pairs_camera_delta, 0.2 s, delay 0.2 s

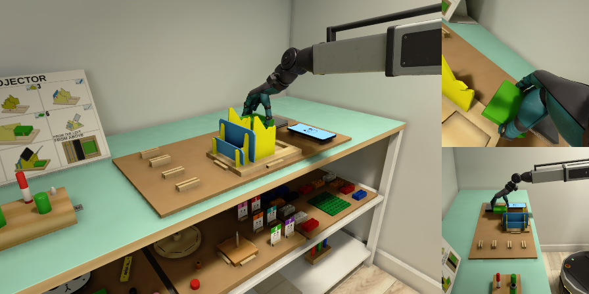R 120 -101 990, -9 93 35, -66 -32 68, 86, tips 15 -2 122, 21 99 121, 4 99 123, -12 99 120, -28 94 102. Base. Camera 1147, -3 -92 -39

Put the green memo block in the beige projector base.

position x=+53 y=+34 z=-71 rotation rx=-0.4 ry=+4.0 rz=+2.9 grip=-14 thumb thumb_x=+0 thumb_y=+14 thumb_z=+1 index index_x=+0 index_y=-8 index_z=+2 middle middle_x=+0 middle_y=-4 middle_z=+0 ring ring_x=+0 ring_y=-3 ring_z=+1 little little_x=+0 little_y=+0 little_z=+0 | base forward=+0 left=+0 turn_left=+0.0
